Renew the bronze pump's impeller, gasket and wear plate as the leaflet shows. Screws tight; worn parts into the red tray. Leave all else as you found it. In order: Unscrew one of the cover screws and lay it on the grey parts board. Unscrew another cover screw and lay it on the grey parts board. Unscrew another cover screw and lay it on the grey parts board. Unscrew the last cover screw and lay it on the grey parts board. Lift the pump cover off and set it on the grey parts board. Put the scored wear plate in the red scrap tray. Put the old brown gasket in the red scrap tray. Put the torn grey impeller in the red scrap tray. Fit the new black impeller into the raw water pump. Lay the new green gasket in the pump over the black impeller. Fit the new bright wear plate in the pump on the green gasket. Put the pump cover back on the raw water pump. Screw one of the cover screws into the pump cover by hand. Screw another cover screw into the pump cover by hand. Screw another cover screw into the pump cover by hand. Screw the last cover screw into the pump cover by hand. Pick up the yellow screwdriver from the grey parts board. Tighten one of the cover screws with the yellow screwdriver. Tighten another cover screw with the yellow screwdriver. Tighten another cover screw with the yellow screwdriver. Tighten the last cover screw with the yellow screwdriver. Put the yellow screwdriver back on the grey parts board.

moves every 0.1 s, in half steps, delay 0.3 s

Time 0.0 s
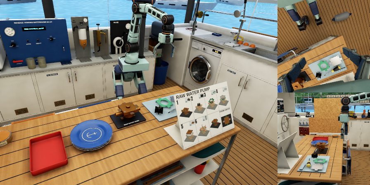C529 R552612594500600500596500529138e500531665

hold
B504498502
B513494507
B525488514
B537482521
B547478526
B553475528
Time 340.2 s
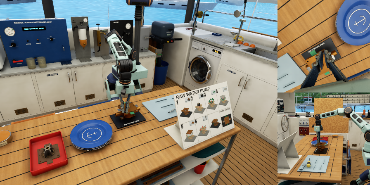C529 R484655474500600500401500483008e459569556

R498504498500622500500
R498504500500622500500
R498504500500622500500
R496504500502622500500
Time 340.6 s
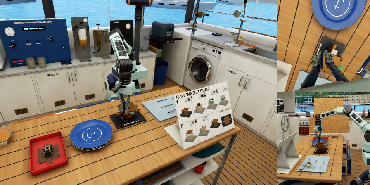C529 R484655474500600500419500559008e464567557

R496504500502622500500
R496504500502624500500
R496504502500624500500e518492503
R496506502500622500500
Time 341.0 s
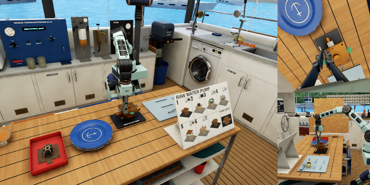C529 R484655474500600500495500600008e470564558

R496506502502622500500
R498506504502620500500
R498506504502622500500
R498506504502624500500
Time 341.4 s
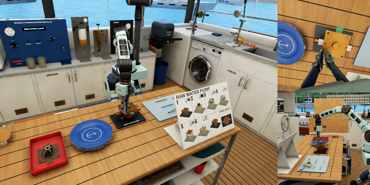C529 R484655473501600500574500567008e474563558

R498506504502624500500
R500506504502624500500
R500506504502622500500
R500506504502622498500
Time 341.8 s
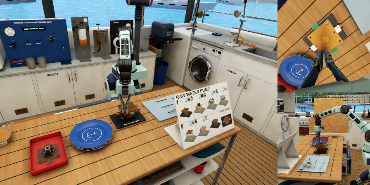C529 R484654473500600499599500484008e480562558

R500508504502622498500
R502508504502622500500
R502508504502620500500
R502508504502622500500
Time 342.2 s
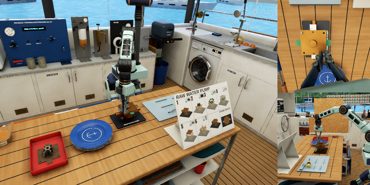C529 R483654473500600500549499413008e486562558

R502508502502622500500e520504499
R502508502502622500500
R502508502502622498500
R502508502502622500500
